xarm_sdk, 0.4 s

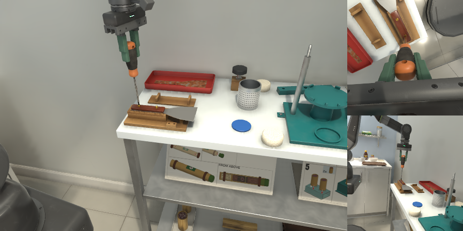R 523 -55 218, 0 0 -100, -98 21 0, 31. Base. Camera -61 -446 492, 74 34 -58, 39 -92 -5
arm.set_servo_cartesian([523.3, -54.8, 218.1, 179.8, -0.2, -102.3])
arm.set_gripper_position(239)
base.move(0.0, 0.0, 0.0)

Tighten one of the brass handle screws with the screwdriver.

arm.set_servo_cartesian([524.7, -56.4, 216.5, 180.1, 0.3, -154.4])
arm.set_gripper_position(166)
base.move(-0.2, 0.0, 0.0)
